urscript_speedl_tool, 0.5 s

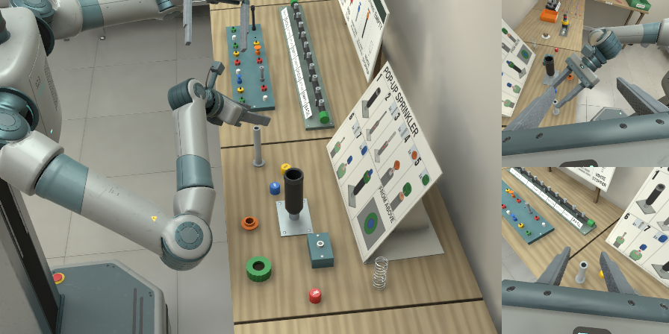R -45 1089 1387, 56 64 53, 69 0 -73, 62. L -131 907 1444, -3 58 -82, -93 -31 -19, 128. Camera 1258, -3 67 74, 100 5 0

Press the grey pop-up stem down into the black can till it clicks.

speedl(in_tool([-0.053, 0.002, 0.042, 0.00, 0.00, 0.00]), a=5) # right
rq_move(188) # right
speedl(in_tool([0.000, 0.000, 0.000, 0.00, 0.00, 0.00]), a=5) # left
rq_move(0) # left
